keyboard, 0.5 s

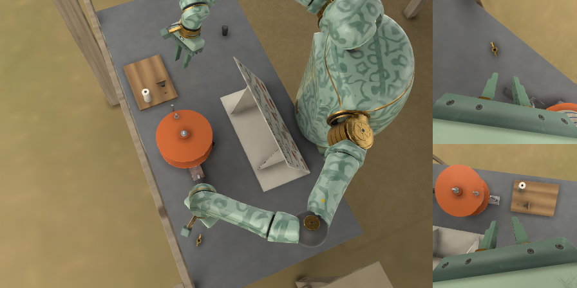R -99 1024 697, -25 94 -23, -69 0 72, 31. L -28 1174 192, -6 100 -6, -70 1 71, 30. Base. Camera 1276, 2 93 36, 100 -2 0

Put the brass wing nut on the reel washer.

L> a5 f38 s52 i3 q18 l2
